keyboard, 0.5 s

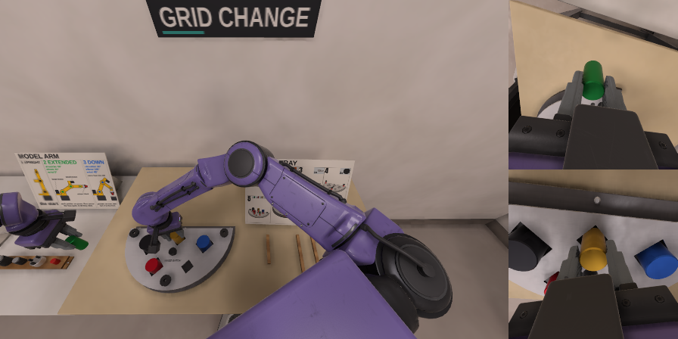R -297 648 241, -1 100 0, 96 1 29, 35. L -600 577 196, 0 100 0, -9 0 100, 29. Base. Camera 732, 0 75 66, 100 0 0

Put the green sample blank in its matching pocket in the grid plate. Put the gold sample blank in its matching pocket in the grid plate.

R> f15 x35 L> x29
